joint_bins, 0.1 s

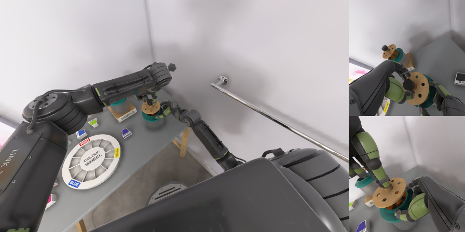R joints 5 15 -15 112 22 -47 62, 512 -87 101, 33 76 -56, 93 -38 4, 41, tips 23 9 124, 19 85 126, 7 44 72, -10 40 64, -21 40 58. L joints 86 -3 -89 75 51 -104 111, 528 -52 182, 0 -1 -100, -80 -60 0, 36, tips 15 -21 125, 24 -73 126, 6 -72 125, -10 -40 66, -22 -39 59. Torso joints 446. Base. Camera 89 -27 607, 57 -21 -79, -34 -94 0

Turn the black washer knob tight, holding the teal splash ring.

128 128 128 128 128 128 128 103 128 128 128 128 128 128 128 128 128 128 128 128 128 128 128 128 127 128 126 129 126 129 97 128 128 128 128 128 128 128 128 128 128 128 128 128 128 128 128 128 128 128
